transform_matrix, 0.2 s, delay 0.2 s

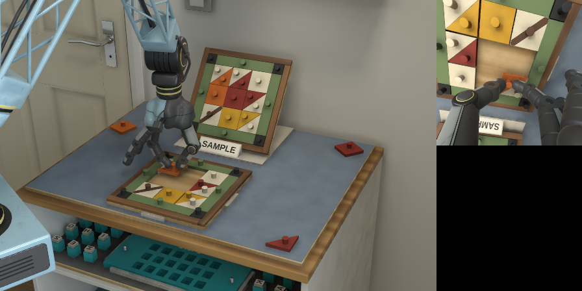R 590 163 61, 1 1 -100, -62 79 0, 10, tips 0 -18 176, 30 109 169, 0 15 178, -30 108 169. Base. Camera -130 -1101 864, 49 73 -47, 82 -57 -2
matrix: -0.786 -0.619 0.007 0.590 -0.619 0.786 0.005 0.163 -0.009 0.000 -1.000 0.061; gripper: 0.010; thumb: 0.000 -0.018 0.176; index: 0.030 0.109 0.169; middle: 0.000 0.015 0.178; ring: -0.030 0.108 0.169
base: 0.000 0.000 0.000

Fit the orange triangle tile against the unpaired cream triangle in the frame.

matrix: -0.786 -0.618 0.009 0.591 -0.618 0.786 0.006 0.168 -0.010 -0.001 -1.000 0.055; gripper: 0.000; thumb: 0.000 -0.015 0.174; middle: 0.000 0.010 0.176; ring: -0.030 0.109 0.169
